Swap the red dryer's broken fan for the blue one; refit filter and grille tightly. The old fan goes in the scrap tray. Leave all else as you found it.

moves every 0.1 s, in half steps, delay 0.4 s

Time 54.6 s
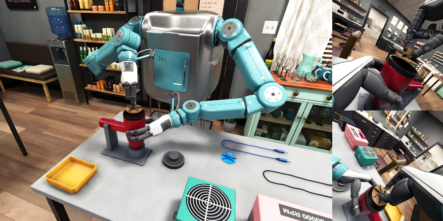C529 R473567388500600495507495400003t517533624i516558626m507544563e421551459 L474594388410534529531500595072t516499626i524413625m506412626e594566397

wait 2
R489484495 Lt500494501i500504500m500504500
R475472488500504500500 Lt501500500i501500500m500501500
R447478473500512500500 Lt500501500i500499500m500499500e502504505
R424496460503518499500 Lt500501500i500498500m500499500
R409512453503522499500 L500498500t500502500i500498500m500498500
R408524452502524501500 Lt500503500i500498500m500498500
R409536453500526500500 Lt500503500i500497500m500496500
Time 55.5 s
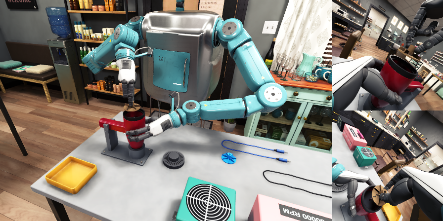C529 R471564387500600494506494400003t517533624i516558626m507544563e420549459 L474594388410534529531500595074t515500626i525412625m506411626e594565397

R413544455500526500500 L503498499t500501500m500497500
R417554456502526501500t501520493i503480492 L519492493t500499500
R423560457502524501500 L537486487e539490512
R430570460502524501500 L555480482t500501500i500496500m500497500e553484519
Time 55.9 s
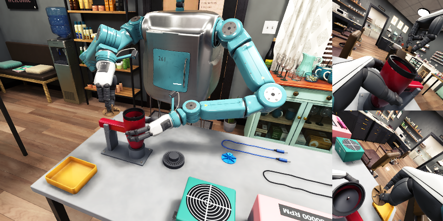C529 R454566378500600496491496400003t517533624i516558626m507544563e418547460 L474594388411534529531500595079t515503626i525410625m506409626e595566398

R437578466500526500500 L562476481499500497500i499494500m500495500e559474515
R447588471500526500500 L553478485498498486500t500501499
R457594475502524501500 L542484491495494473500
R471592482502520501500 L534488494494492466500t500501499i500499500
